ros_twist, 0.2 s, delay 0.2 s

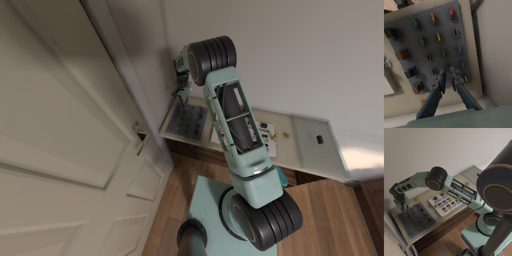R 521 367 68, 0 0 -100, -3 100 0, 14. Base. Camera -13 155 701, 52 15 -84, 28 -96 0

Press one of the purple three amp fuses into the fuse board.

twist: {linear: {x: -0.002, y: 0.004, z: -0.053}, angular: {x: 0.00, y: 0.00, z: 0.00}}
gripper: {position: 0.014}
cmd_vel: {linear: {x: 0.000, y: 0.000}, angular: {z: 0.00}}
